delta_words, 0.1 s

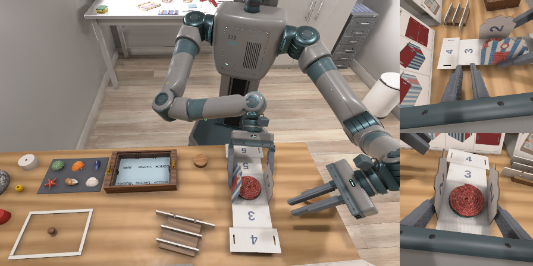R 171 631 343, -6 64 -76, -100 0 8, 110. L 270 570 238, -72 69 -5, -8 -1 100, 18. Base. Camera 667, 2 75 66, 100 -2 0

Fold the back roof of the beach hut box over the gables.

R up 25 tipaway 0 close 3 L left 2 down 38 near 46 tipnear 1 ccw 6 tipleft 2 close 11 B500500500
